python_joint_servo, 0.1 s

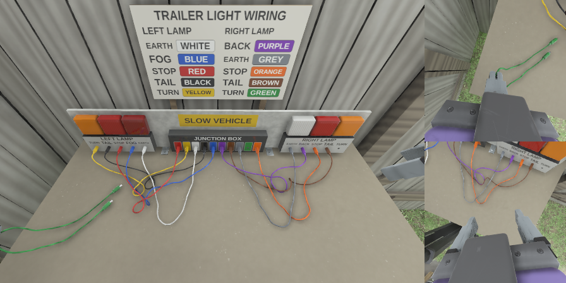R joints 145 102 73 122 -27 -132 42, 375 -406 302, 31 21 -93, 54 -84 0, 80. L joints 103 143 85 133 -70 -85 22, 278 545 139, 46 6 -89, 13 -99 0, 2. Torso joints 748. Base. Head 0 46. Camera 130 1 625, 69 1 -72, 1 -100 0
right.servo_j([2.531, 1.786, 1.269, 2.125, -0.463, -2.306, 0.735])
right.gripper.move(0.080)
left.servo_j([1.790, 2.496, 1.489, 2.317, -1.216, -1.478, 0.381])
left.gripper.move(0.002)
torso.move(0.748)
base.move(0.000, 0.000, 0.000)
head.move(0.008, 0.809)

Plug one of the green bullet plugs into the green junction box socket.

right.servo_j([2.531, 1.784, 1.270, 2.123, -0.461, -2.307, 0.736])
left.servo_j([1.797, 2.381, 1.677, 2.349, -1.088, -1.531, 0.508])
left.gripper.move(0.000)
